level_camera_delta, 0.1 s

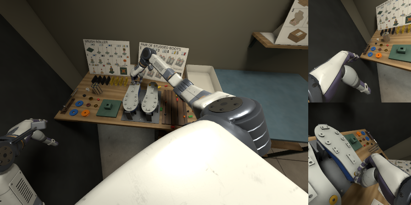R -125 539 574, 1 100 1, -96 1 -27, 11, tips 15 29 125, 15 65 125, 7 43 74, -10 40 66, -21 39 59. L -437 419 146, -5 98 20, 69 18 -70, 96, tips 15 12 123, 21 -106 124, 4 -106 125, -13 -107 122, -28 -104 102. Base. Head -40 54. Camera 672, 0 81 58, 100 0 0

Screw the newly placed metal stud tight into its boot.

R499498500499466501499t500500500i500500500m500500500r500500500l500500500 L500500500500500500500 B500500500
